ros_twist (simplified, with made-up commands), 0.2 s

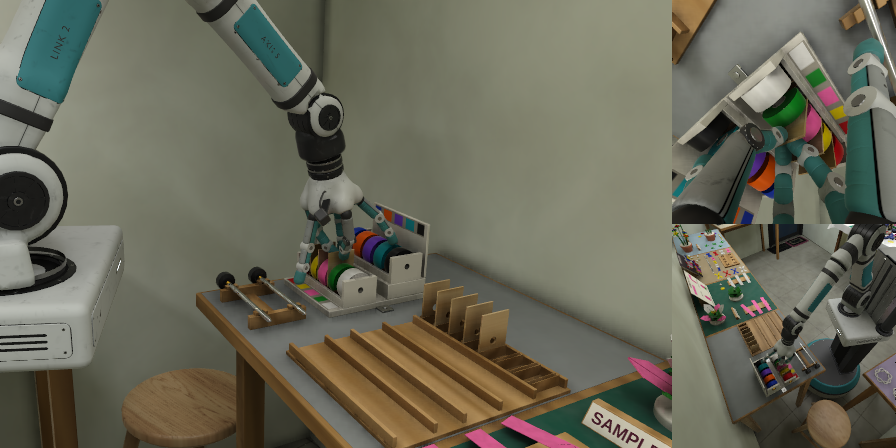R 523 251 83, 23 14 -96, -32 94 6, 1, tips 0 -7 146, 98 -32 141, 6 7 147, -6 7 147, -89 -29 145. Base. Camera 300 -808 448, 19 94 -28, 98 -18 4

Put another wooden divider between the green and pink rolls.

twist: {linear: {x: -0.002, y: -0.001, z: -0.010}, angular: {x: 0.00, y: 0.00, z: 0.00}}
gripper: {position: 0.000}
thumb: {thumb_x: 0.000, thumb_y: 0.000, thumb_z: 0.000}
index: {index_x: 0.000, index_y: 0.000, index_z: 0.000}
middle: {middle_x: 0.000, middle_y: 0.000, middle_z: 0.000}
ring: {ring_x: 0.000, ring_y: 0.000, ring_z: 0.000}
little: {little_x: 0.000, little_y: 0.000, little_z: 0.000}
cmd_vel: {linear: {x: 0.000, y: 0.000}, angular: {z: 0.00}}
